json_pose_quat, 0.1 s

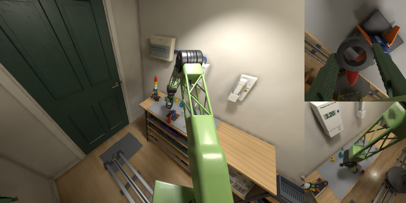R 922 179 143, 0 0 -100, 48 -88 0, 54. Base. Camera 25 211 931, 76 14 -63, 18 -98 0
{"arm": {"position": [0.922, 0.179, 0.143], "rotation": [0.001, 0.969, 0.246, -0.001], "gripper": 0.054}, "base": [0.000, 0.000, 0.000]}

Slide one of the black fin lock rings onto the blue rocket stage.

{"arm": {"position": [0.913, 0.143, 0.144], "rotation": [0.000, 0.969, 0.245, -0.002], "gripper": 0.044}}
